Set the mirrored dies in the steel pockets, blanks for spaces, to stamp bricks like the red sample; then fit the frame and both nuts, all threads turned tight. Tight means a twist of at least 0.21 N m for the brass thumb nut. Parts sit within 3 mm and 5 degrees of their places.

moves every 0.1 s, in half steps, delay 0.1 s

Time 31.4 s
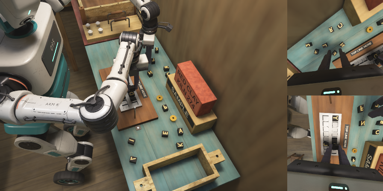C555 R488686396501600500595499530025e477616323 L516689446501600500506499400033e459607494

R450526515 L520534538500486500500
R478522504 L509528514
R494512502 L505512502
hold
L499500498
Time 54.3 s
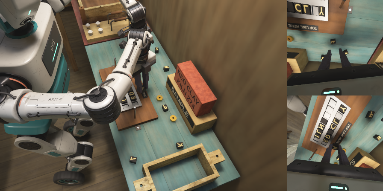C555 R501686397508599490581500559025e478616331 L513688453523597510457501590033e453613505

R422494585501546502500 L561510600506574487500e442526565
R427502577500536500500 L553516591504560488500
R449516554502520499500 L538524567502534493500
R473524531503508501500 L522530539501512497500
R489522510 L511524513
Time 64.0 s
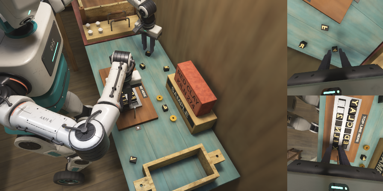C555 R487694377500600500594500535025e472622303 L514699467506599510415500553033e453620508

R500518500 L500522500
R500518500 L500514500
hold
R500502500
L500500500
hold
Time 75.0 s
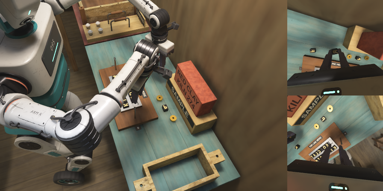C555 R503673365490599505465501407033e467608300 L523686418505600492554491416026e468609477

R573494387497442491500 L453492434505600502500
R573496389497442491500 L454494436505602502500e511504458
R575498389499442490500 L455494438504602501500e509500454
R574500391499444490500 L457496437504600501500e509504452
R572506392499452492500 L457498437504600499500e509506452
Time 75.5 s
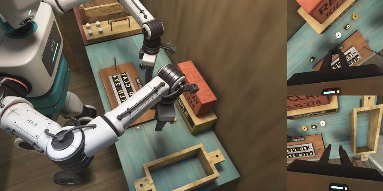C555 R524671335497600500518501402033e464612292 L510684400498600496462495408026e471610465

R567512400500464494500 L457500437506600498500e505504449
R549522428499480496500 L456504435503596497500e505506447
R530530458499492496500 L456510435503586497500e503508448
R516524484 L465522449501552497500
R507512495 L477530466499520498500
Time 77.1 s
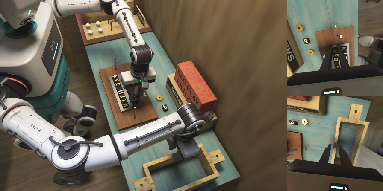C555 R535687317500600500535500406033e465621291 L497692381488599498407488464026e473618450

R500554500e502514499 L500512500
R500538500e503506501 L500516500500500500500
R500520500e502508499 L501516502
R500510500 L500516500
L500516500
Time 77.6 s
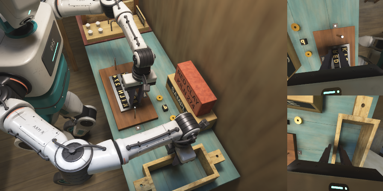C555 R535696317500600500535500406033e465624290 L497696381488599498407488464026e473621450

L500510500
hold
hold
R500500500500500500467 L500502500500500500510
L500502500500500500507
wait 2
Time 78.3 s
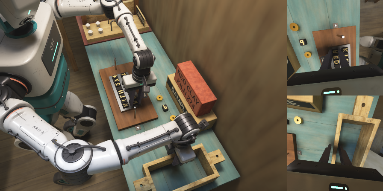C555 R535696317500600500535500406021e465624290 L497697381488599497407488464026e473621450

hold
hold
L500502500
hold
hold
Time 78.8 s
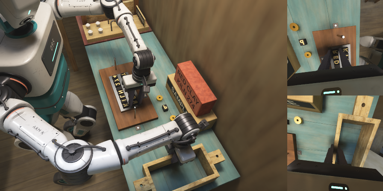C555 R535696317500600500535500406013e465624290 L497697381488599497407488464033e473621450

hold
R500482500 L500486500
R500458500500504500500 L499472504
R499426504498512501500 L500462525e496470525
R496402512497520499500 L502462552499500498500e496470550
R493394522497530499500 L505470585501500496500e494474579
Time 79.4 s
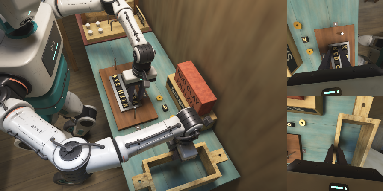C555 R535682318499600501526501403013e465618291 L498690386489599497407488464033e473616456

R488398532497536499500 L506480608501500496500
R481408547497538499500 L506486619501500496500
R474418560499540498500 L507488621502500495500
R468434573500540500500e500460523 L507490621502500495500e466486595
R465448582500540500500e504462528 L507492621502500495500
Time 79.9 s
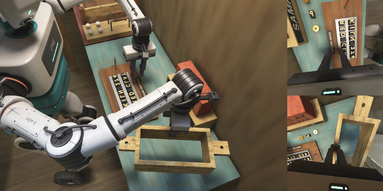C555 R529659332500600501488501401013e465607296 L499686418494600498407494464033e466613485

R464460589498540501500e504470530 L507494621502500495500
R460470592498540501500e508474533 L507494621502500495500
R460480592500540500500e508478535 L506494619502500495500
R459486595500540500500e510480539 L505494615502500495500
R460492597501540502500e512480545 L504494596
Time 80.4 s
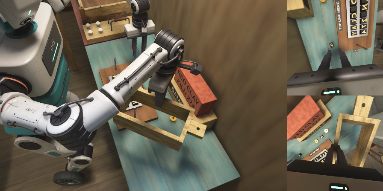C555 R518652358501600500451501413013e466600305 L501684451500600499407499464033e451613508

R460496597498540501500e508480548 L504496573502500499500
R459504595498540501500e510482554 L502498542
R459508593501538502500e509484556 L500498517
R460514592501538502500e510490558
R460522591500540500500e509492561 L500500500
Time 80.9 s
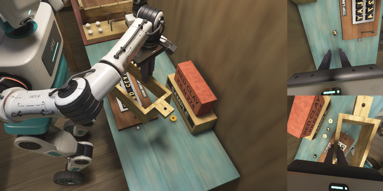C555 R507654384501600500421501438013e469596319 L501683462500600500407500464033e446614513

R463536587500540500500e509496561
R466550578501538502500e512506557
R474570560499528503500e513520544
R482584540499516503500e515530531
R490582520501508502500e516534516
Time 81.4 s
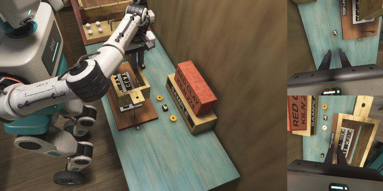C555 R499671403501600500407501464013e472599333 L501683462500600500407500464033e446614512

R496568506e513528506
R497540499
R497516499
R500502500
R500498500499500503500
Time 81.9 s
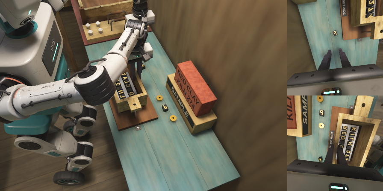C555 R498682404501600500406502465013e474603333 L501683462500600500407500464033e446614512

hold
hold
R497500499499500503500
R497506499
R497510499
R500510500
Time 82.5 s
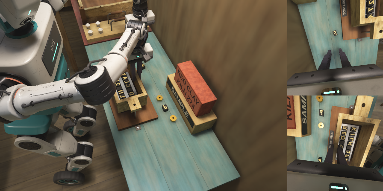C555 R498683404501600500406501465013e474604333 L501683462500600500407500464033e446614512

R500510500
R498508501
R497504499499500504500
hold
hold
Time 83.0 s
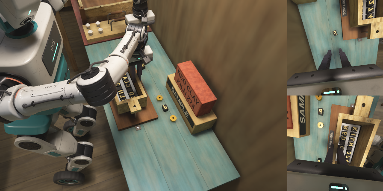C555 R498686404499600500406500465013e475606333 L501683462500600500407500464033e446614512

R500496500500500500500
hold
hold
R497508499
R497518499
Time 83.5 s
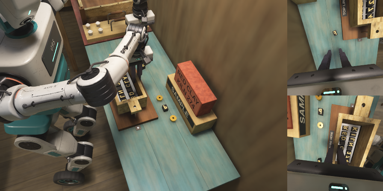C555 R498686404500600500406500465013e475606333 L501683462500600500407500464033e446614512

R497522499
R500518500
R500510500
R500504500
hold
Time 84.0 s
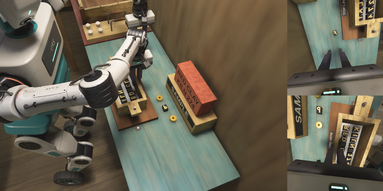C555 R498691404500600500406500465013e476608334 L501683462500600500407500464033e446614512

hold
hold
R498500501500500500519 L500500500500500500506
hold
hold
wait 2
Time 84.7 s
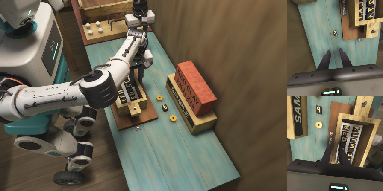C555 R498691404500600500406500465032e476608334 L501683462500600500407500464039e446614512

hold
R500494500
R500478500
R501458497 L501500491
R501442497e488466496 L507500476500498500500
R503442480500488500500e489470481 L519502451500484500500
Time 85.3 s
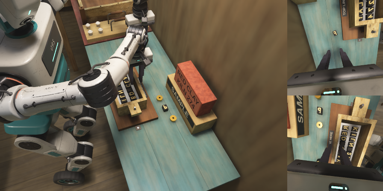C555 R498685403500600500406500465032e474604333 L502683460500600500407500464039e448614511

R507454449500470500500e490482453 L530506422500466500500
R511468418500452500500 L536510398500454500500
R515476397500438500500 L540512386500448500500
R516482388500432500500 L542512384499444498500
R516488384498430501500 L542512384499444498500e552498395
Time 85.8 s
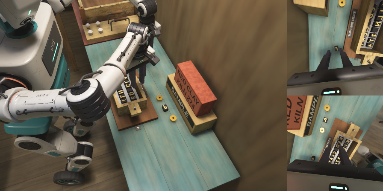C555 R501674384501600501428501431032e471603312 L511686435499600500427500432039e464613489

R514490385498428501500 L542512384499444498500e545500387
R515490387498428501500 L542514384499444498500e537510381
R515492399498442501500 L540520386499446498500e527520378
R512494419498466501500 L540524391499450498500e517524373
R507496447498484501500 L533530412499464498500
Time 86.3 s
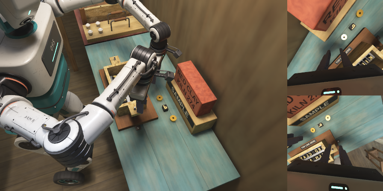C555 R505671355500600501479501402032e462608291 L522690403499600500471500404039e473617455

R503498473498494501500 L522536443499482498500
R502500493 L513534472
L507520491
R500500500 L503508501
hold
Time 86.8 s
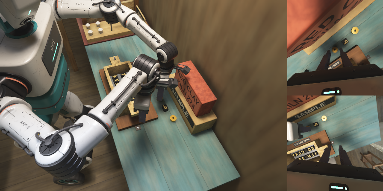C555 R506671349500600500483500401032e461608290 L526697392500600500483500401039e473623444

hold
hold
L500512500
L499524503
L499532503
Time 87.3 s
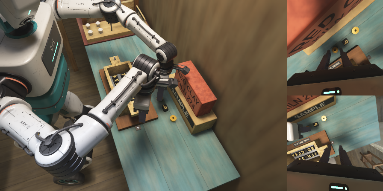C555 R506671349500600500483500401032e461608290 L526699392500600500483500401039e473624445

L499530503
L498524501
L500514500
hold
hold
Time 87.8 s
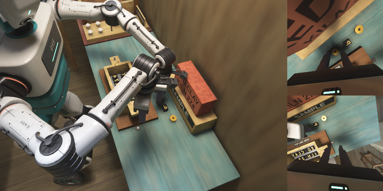C555 R506671349500600500483500401032e461608290 L526705393500600500483500401039e474627445

hold
L500500500500500500461
hold
hold
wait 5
R500500500500500500506 L500484500500498500500
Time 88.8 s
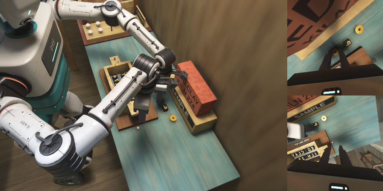C555 R506671349500600500483500401032e461608290 L526706393500600500483500401029e474627445

L498462501500494500500
L488432508500476500500
R503500501 L475412519500452500500e495436540
R513504506 L453410536498434501500e490422567
R526510514499500498500 L433422551499424503500
